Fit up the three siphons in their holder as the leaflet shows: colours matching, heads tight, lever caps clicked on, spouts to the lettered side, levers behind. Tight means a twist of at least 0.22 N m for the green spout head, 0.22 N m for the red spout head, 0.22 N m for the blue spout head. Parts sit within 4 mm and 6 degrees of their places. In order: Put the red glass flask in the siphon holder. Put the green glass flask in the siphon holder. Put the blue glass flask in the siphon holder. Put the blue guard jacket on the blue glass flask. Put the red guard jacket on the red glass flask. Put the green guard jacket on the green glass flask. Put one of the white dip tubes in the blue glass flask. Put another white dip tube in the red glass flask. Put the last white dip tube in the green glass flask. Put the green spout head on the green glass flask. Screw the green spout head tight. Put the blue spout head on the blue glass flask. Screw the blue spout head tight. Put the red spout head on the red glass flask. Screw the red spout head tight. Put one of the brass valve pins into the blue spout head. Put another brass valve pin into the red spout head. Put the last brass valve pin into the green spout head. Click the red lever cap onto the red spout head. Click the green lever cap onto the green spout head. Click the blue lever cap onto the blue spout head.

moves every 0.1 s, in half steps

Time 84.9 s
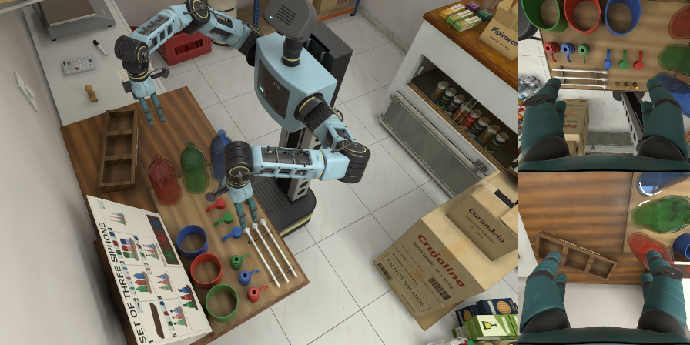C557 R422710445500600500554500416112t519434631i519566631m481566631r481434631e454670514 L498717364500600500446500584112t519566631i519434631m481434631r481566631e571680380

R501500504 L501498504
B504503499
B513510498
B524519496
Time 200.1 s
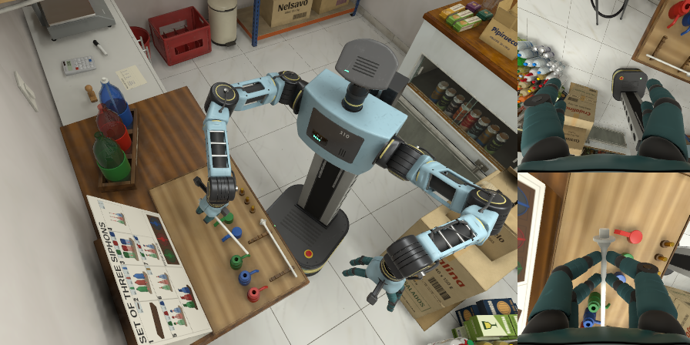C557 R475748374478596518565500576003t519491631i519510631m481509631r481490631e482693441 L588717310500600500422500563112t519566631i519434631m481434631r481566631e652680348

R395410554523460533500
R397410556524456537500
R398410560522452539500
R398410562521450543500
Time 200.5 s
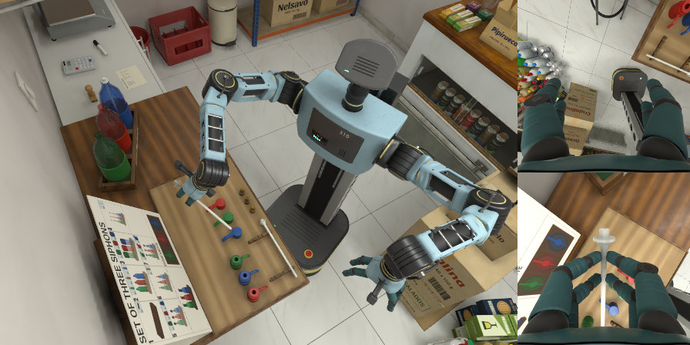C557 R457734383456587521544501590003t519491631i519510631m481509631r481490631e481686447 L588717310500600501422500563112t519566631i519434631m481434631r481566631e652680348

R400412564519448546500e485454577
R401412568517448548500
R402412571514448551500
R402414573509448549500
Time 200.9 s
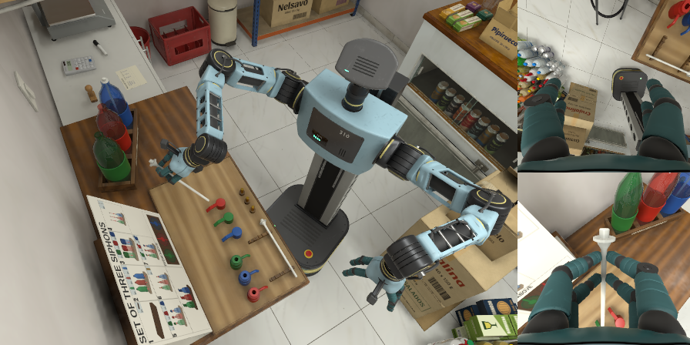C557 R440719393430570511516501599003t519491631i519510631m481509631r481490631e478680462 L588717310500600501422500563112t519566631i519434631m481434631r481566631e652680348

R402416575505446550500
R404418577501448548500
R407420581497450547500
R407422583495452545500
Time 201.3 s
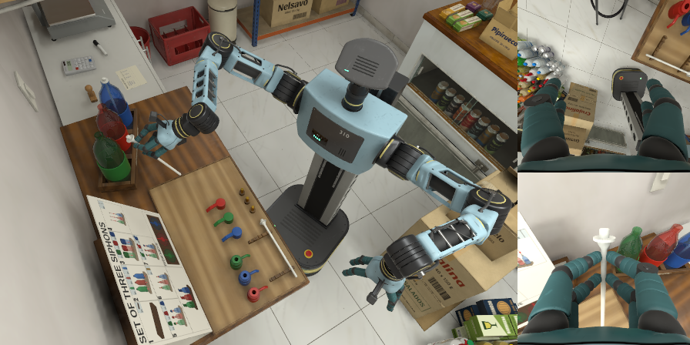C557 R424705405414550488486501599003t519491631i519510631m481509631r481490631e475682485 L588717310500600501422500563112t519566631i519434631m481434631r481566631e652680348

R408422585492454544500
R408424587490456540500
R409424591488460538500
R407426595487464534500t500508497r499514494
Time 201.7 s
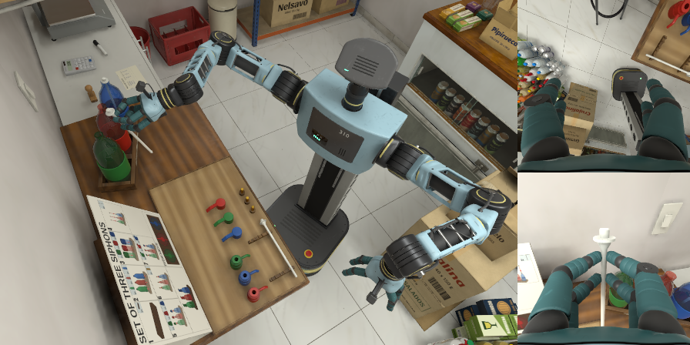C557 R409693418412530464462500593003t519491631i519510631m481509631r481490631e476696507 L587717311500600500422500563112t519566631i519434631m481434631r481566631e652680348

R408428599486466530500i499486494
R408432603486470528500
R409436607485472524500
R412442612485476522500
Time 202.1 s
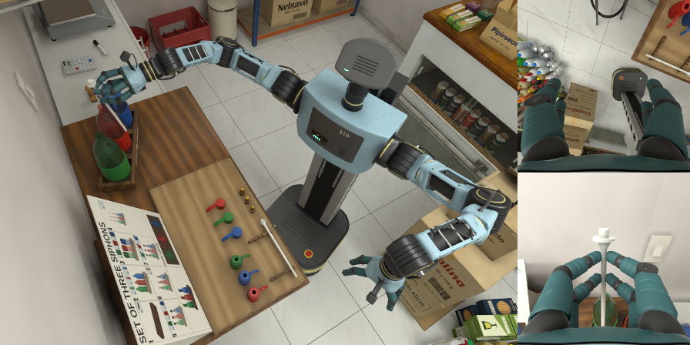C557 R394682433416515447447500585003t519491631i519510631m481509631r481490631e480708517 L587717311500600500422500563112t519566631i519434631m481434631r481566631e652680348

R414448616487478520500
R426458614487482518500
R437468605488486514500
R454478586492490511500
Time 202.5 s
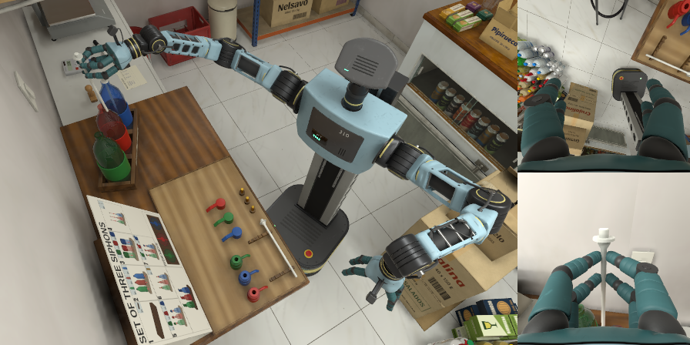C557 R382676451422504438438501578003t519491631i519510631m481509631r481490631e482711520 L587717311500600500422500563112t519566631i519434631m481434631r481566631e652679348

R467486566493492509500
R484492539
R493494519
hold
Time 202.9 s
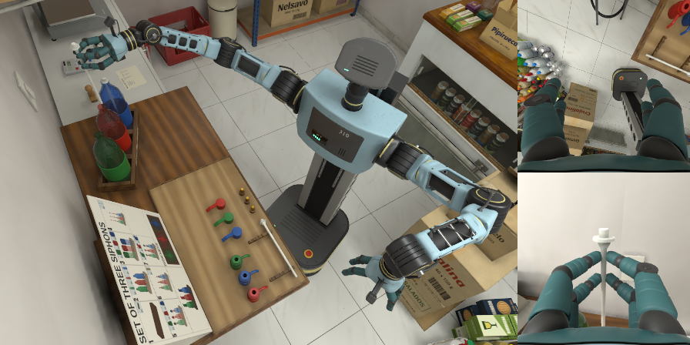C557 R378675457423500436436500577003t519491631i519510631m481509631r481490631e482711520 L587717311500600500422500563112t519566631i519434631m481434631r481566631e652679348

hold
hold
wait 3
R506498499
R506498497
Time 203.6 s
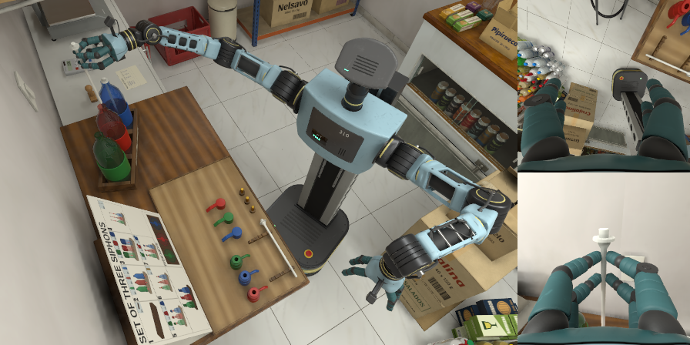C557 R378674457423500436436500577003t519491631i519510631m481509631r481490631e482711520 L587717311500600500422500563112t519566631i519434631m481434631r481566631e652679348

hold
hold
hold
R504506501504500501500
R506514499i499486493m499487494r499514493
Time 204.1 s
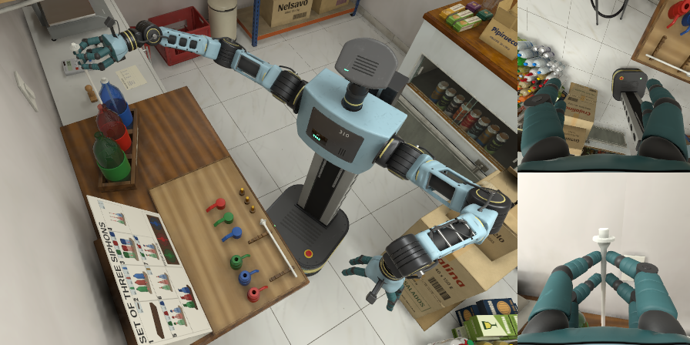C557 R378675457423500436436500577003t519491631i519510631m481509631r481490631e482711520 L587717311500600500422500563112t519566631i519434631m481434631r481566631e652679348

R506522499504500501500
R504524499
R504524499502500502500
R504524501e502516502
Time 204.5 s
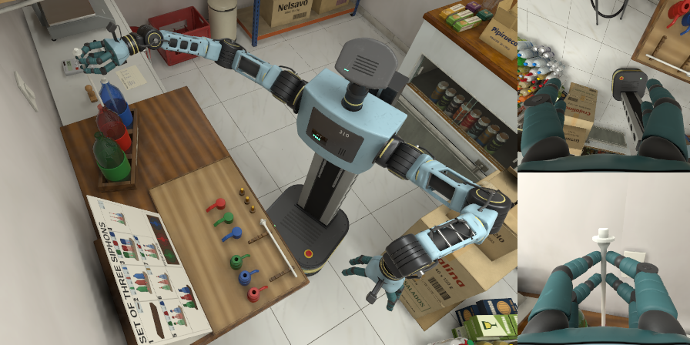C557 R379679456423501436436498577003t519491631i519510631m481509631r481490630e483713521 L587717311500600500422500563112t519566631i519434631m481434631r481566631e652679348

R504518501
hold
hold
hold
hold
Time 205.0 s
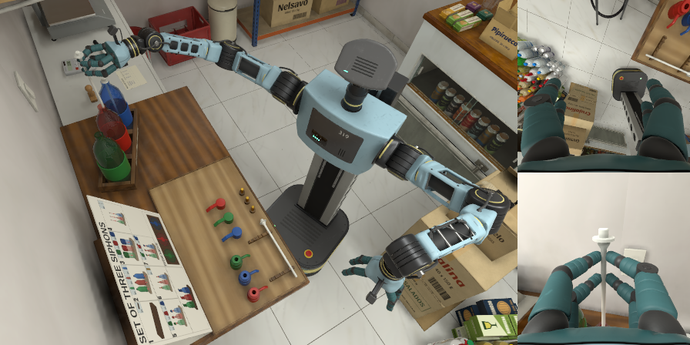C557 R379681456423501436436497577003t519491631i519510631m481509631r481490630e483715521 L587717311500600500422500563112t519566631i519434631m481434631r481566631e652680348

R502520502
R502544502498500498500
R502574502
R504590501496500499500e516538514
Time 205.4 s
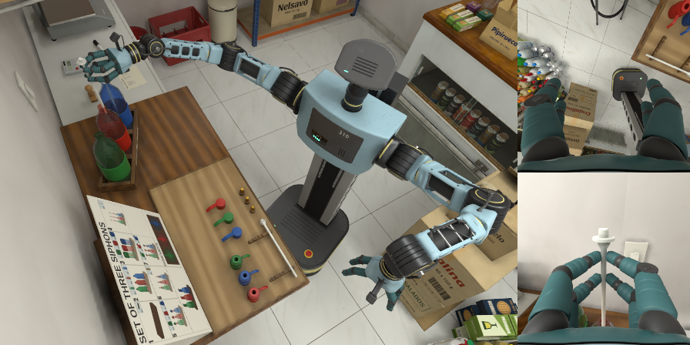C557 R378689457423501436436499577003t519491631i519510631m481509631r481490630e484717522 L587717311500600500422500563112t519566631i519434631m481434631r481566631e652680348

R504588501e516536512
R504576499t500507497i499490495m499490496r499510495
R504550499t500502499i500496499m500497499r500504499
Rt500499500i500501500m500501500r500499500
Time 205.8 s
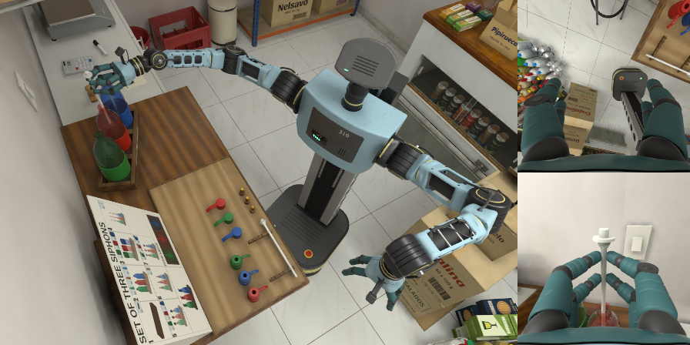C557 R379701457423500436436500577004t519490631i519510631m481510631r481490631e487722524 L587717311500600500422500563112t519566631i519434631m481434631r481566631e652680348

Rt500497500i500503500m500503500r500497500
Rt500497500i500503500m500503500r500497500
hold
Rt500498500m500502500r500499500
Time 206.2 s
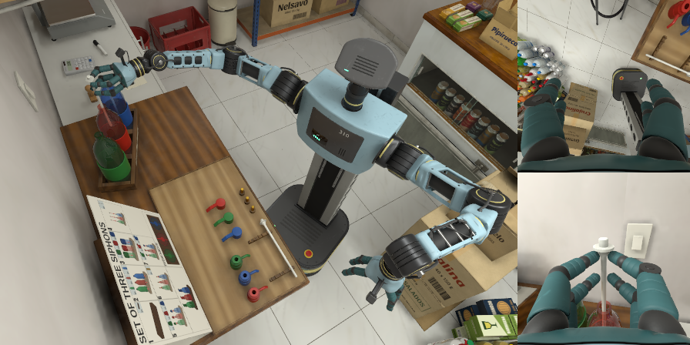C557 R379701457423500436436500577010t519487631i519513631m481513631r481487631e487723524 L587717311500600500422500563112t519566631i519434631m481434631r481566631e652680348

hold
R504500499500500498500
R506512501507500491500
R507526503515500480500
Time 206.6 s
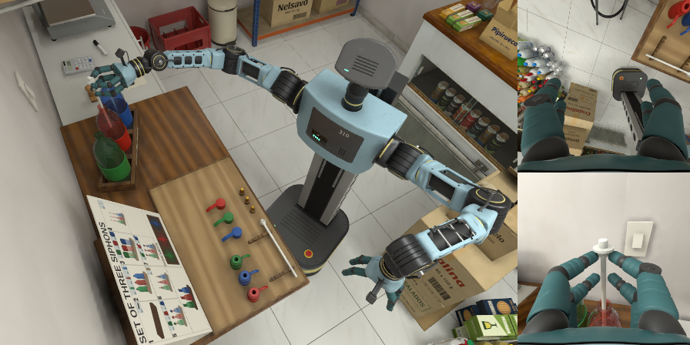C557 R379703457423504436436500577012t519486631i519514631m481514631r481487631e487722525 L587717311500600500422500563112t519566631i519434631m481434631r481566631e652680348

R509536505524500472500
R509540507527500468500
R509540507529500467500
R509540507527500466500
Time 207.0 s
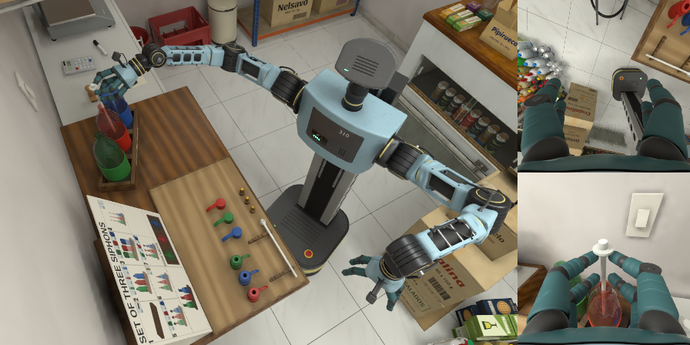C557 R380710457426526438436500577012t519486631i519514631m481514631r481487631e486719524 L587717311500600500422500563112t519566631i519434631m481434631r481566631e652680348

R509542505529500465500
R507540507529500465500
R507542505529500467500
R507540505529500467500
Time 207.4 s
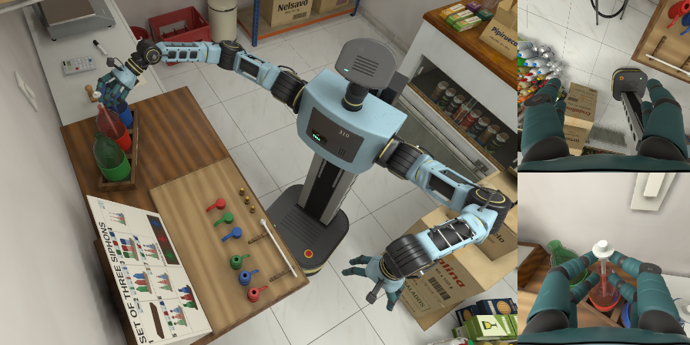C557 R381718458433549444436500576012t519486631i519514631m481514631r481487631e483715522 L587717311500600500422500563112t519566631i519434631m481434631r481566631e652680348

R507540503527502468500
R507536503526502470500
R506524501519500477500
Rt500494500i500505500m500506500r500494500
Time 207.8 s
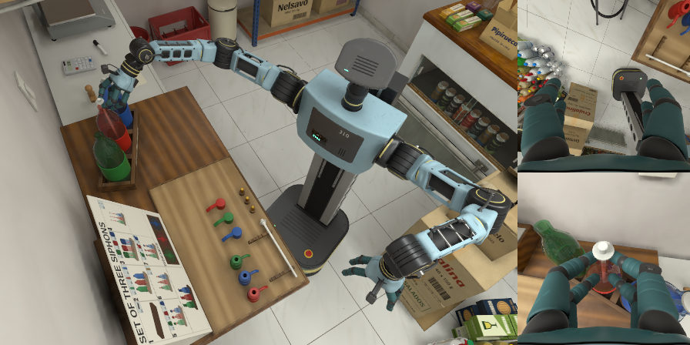C557 R381724459442566451436500577012t519486631i519514631m481514631r481486631e480709517 L587717311500600500422500563112t519566631i519434631m481434631r481566631e652680348

R504504501t500489500i500511500m500511500r500489500
R504502501
Rr500493500
R502502500
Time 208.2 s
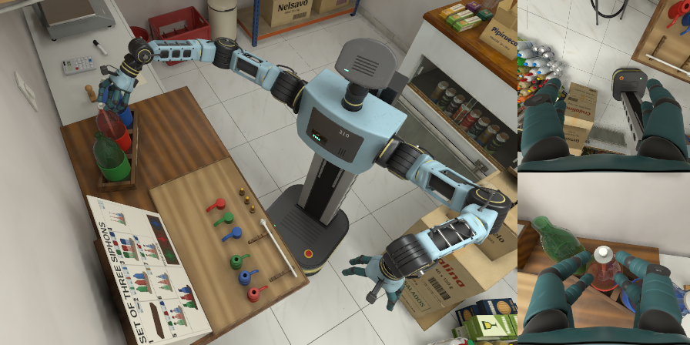C557 R382724459443567452436500576033t519475631i519524631m481524631r481476631e480708517 L587717311500600500422500563112t519566631i519434631m481434631r481566631e652680348

R502502500
hold
hold
hold
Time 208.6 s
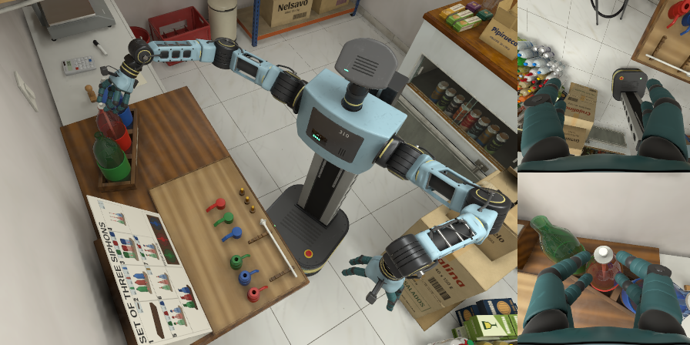C557 R381725459443567452436500576034t519475631i519525631m481525631r481475631e480709517 L587717311500600500422500563112t519566631i519434631m481434631r481566631e652680348

hold
R511484508
R520468515
R534450525
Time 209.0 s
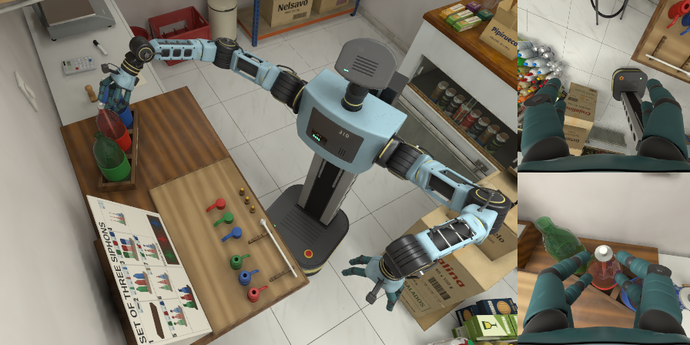C557 R383722460443567452436500576034t519475631i519525631m481525631r481475631e480709517 L587717311500600500422500563112t519566631i519434631m481434631r481566631e652680348

R547440531t500505500i500495500m500495500r500505500
R560430537
R569428542t500505500i500495500m500495500
R567434540t500505500i500495500m500495500r500505500
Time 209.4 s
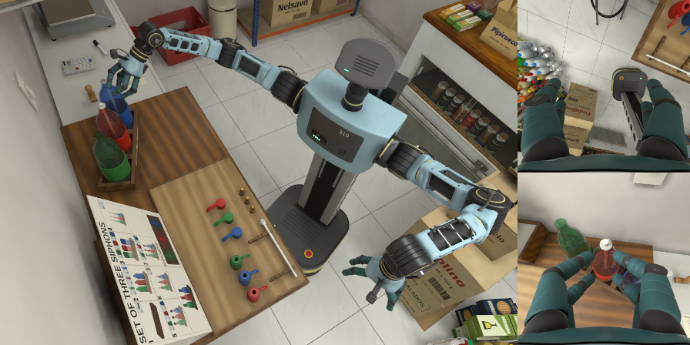C557 R392711466443567452436500577023t519480631i519520631m481520631r481480631e483712521 L587717311500600500422500563112t519566631i519434631m481434631r481566631e652680348

R556446534t500503499i500496499m500496499r500504499
R537464521t500506498i500491497m500490497r500509497
R520482511t500502499i500498499m500497499r500502499e500506498
Rt500504499i500494498m500494498r500505498
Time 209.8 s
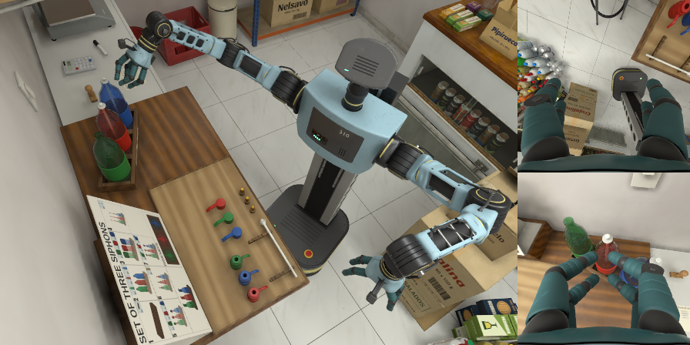C557 R398706469443567452436500577013t519485630i519514629m481513630r481485629e485714523 L587717311500600500422500563112t519566631i519434631m481434631r481566631e652680348

Rt500498502i500503502m500504502r500497502
hold
Rt500497501r500497502
Rt500499500
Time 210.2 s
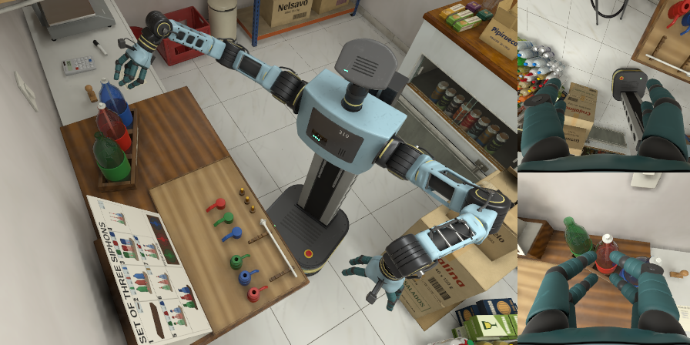C557 R398706469443567452436500576017t519483631i519516631m481516631r481483631e484715523 L587717311500600500422500563112t519566631i519434631m481434631r481566631e652680348

Rm500501500 B497500505
Ri500501500 B489499519
B480499537
B473498549
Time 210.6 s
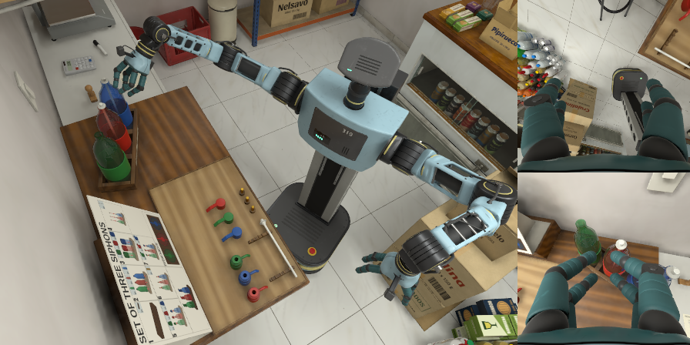C557 R400707459448567448430500571018t519483631i519517631m481517631r481483631e483715520 L601717315501600500418500557112t519566631i519434631m481434631r481566631e661680355

B472498549
B477498540
B488499523
hold
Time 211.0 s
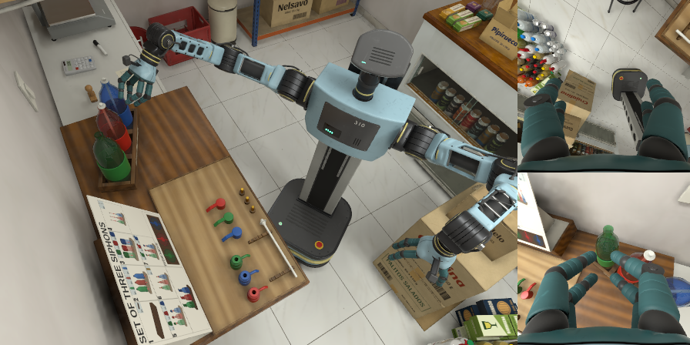C557 R407705448452567443423500564018t519483631i519517631m481517631r481483631e481715514 L621717325500600500413500548112t519566631i519434631m481434631r481566631e677680371

hold
hold
hold
hold
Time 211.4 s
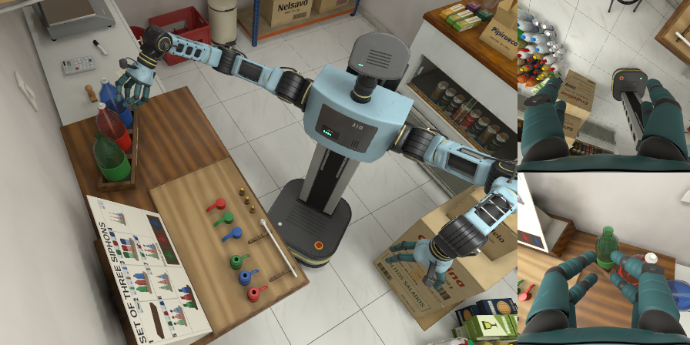C557 R405706447453567443423500564018t519483631i519517631m481517631r481483631e481715514 L620717323500600500413500549112t519566631i519434631m481434631r481566631e677680371

hold
hold
hold
hold
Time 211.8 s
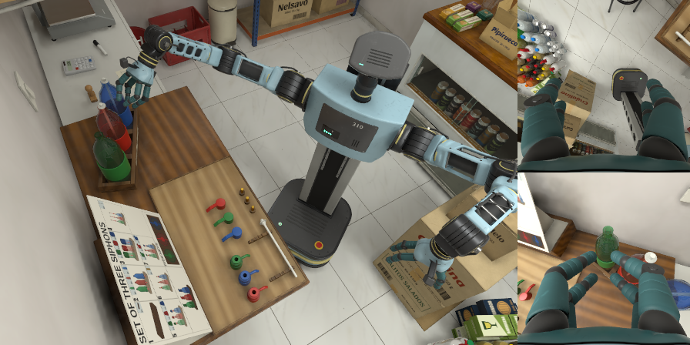C557 R405706447453567443423500564018t519483631i519517631m481517631r481483631e481715514 L620717323500600500413500549112t519566631i519434631m481434631r481566631e677680371

hold
R508496501
R526498488502504500500
R552500470504510497500
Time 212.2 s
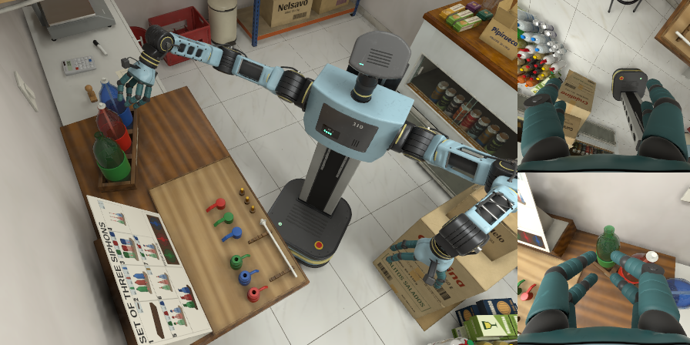C557 R407706446452568444424500565018t519483631i519517631m481517631r481483631e482715515 L620717323500600500413500549112t519566631i519434631m481434631r481566631e677680371

R580510452507518495500
R602520438507524493500
R613532432509528491500
R617542430508532489500
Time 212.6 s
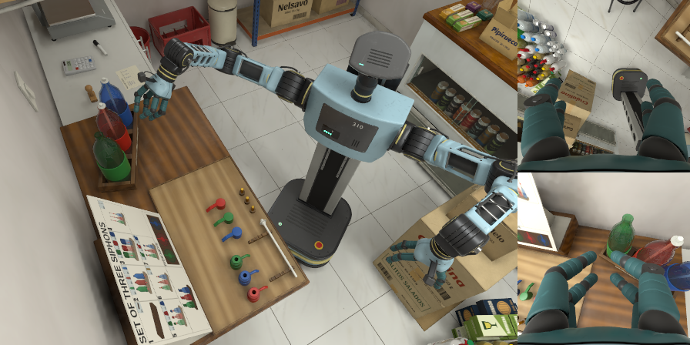C557 R423710436447572454434500575018t519483631i519517631m481517631r481483631e482716516 L620717323500600500413500549112t519566631i519434631m481434631r481566631e677680371

R617550430510536486500
R615554430510542484500
R613558430511548480500
R613558430511554478500
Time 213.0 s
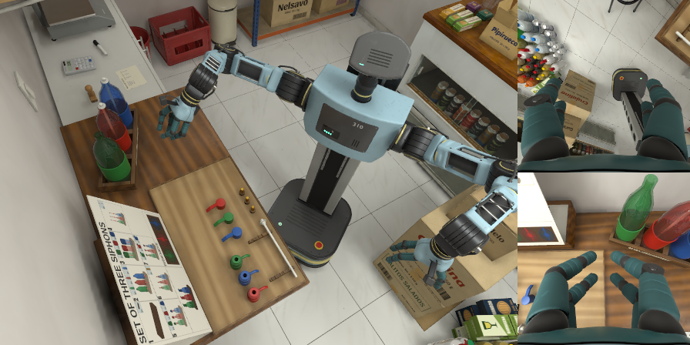C557 R439717426445577469451500587018t519483631i519517631m481517631r481483631e479710511 L620717323500600500413500549112t519566631i519434631m481434631r481566631e677680371

R611560431510558474500e472420405
R611560433508562473500
R608558435506568471500
R608560435503572469500
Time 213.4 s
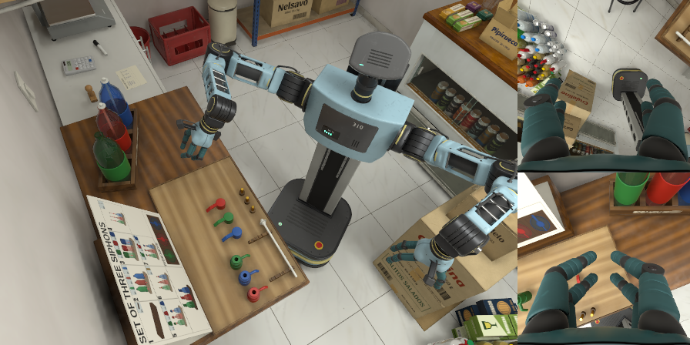C557 R459729414451587494488500599018t519483631i519517631m481517631r481483631e475698494 L620717323500600500413500549112t519566631i519434631m481434631r481566631e677680371

R608562435501574467500
R608562435497574466500
R608562435493572467500e512478391
R608562435489570467500
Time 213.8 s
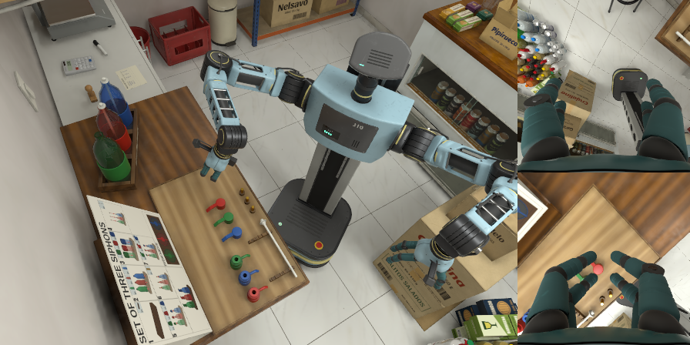C557 R476739403468594509528500596018t519483631i519517631m481517631r481483631e476691475 L620717323500600500413500549112t519566631i519434631m481434631r481566631e677680371

R608562435487568470500
R608562435486564472500
R608562435484560476500
R606564436485554478500
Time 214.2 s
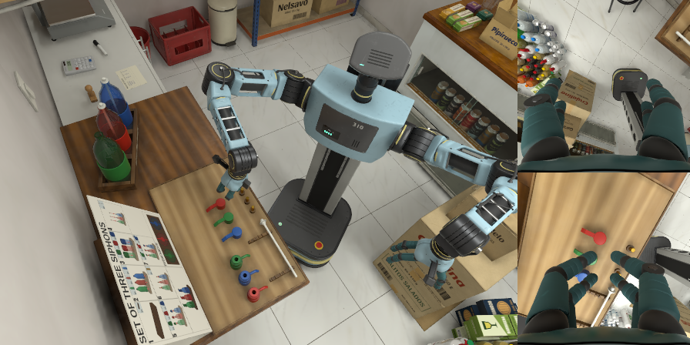C557 R494750393485598511560500580018t519483631i519517631m481517631r481483631e478691461 L620717323500600500413500549112t519566631i519434631m481434631r481566631e677680371

R608562435483550482500e522516430
R608560435483544484500e526516431
R608558435484538486500e532516428
R606556438486534488500
